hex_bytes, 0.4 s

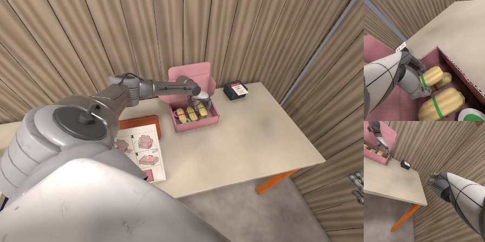R 511 541 78, 5 94 34, 15 -34 93, 36, tips 30 105 101, 29 152 109, 5 162 115, -19 157 105. L 123 735 670, 1 100 -1, -96 0 -27, 39, tips 14 -23 134, 25 -78 136, 7 -78 136, -12 -78 131. Base. Head 39 52. Camera 1581, 0 79 62, 100 0 0

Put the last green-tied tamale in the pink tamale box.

800800800800800800A6F8008008008008008008008008008008008007FB8008F4800800800C098208AD82781179981A8017D78087FF7DD808800800800800800
